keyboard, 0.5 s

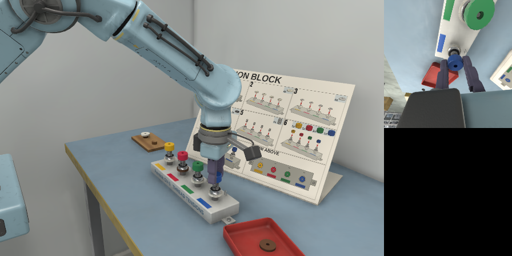R 48 334 616, -1 100 0, 48 0 88, 26. Camera 427, 0 34 94, 100 0 0

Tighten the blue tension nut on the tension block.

> a2 w1 e9 x26
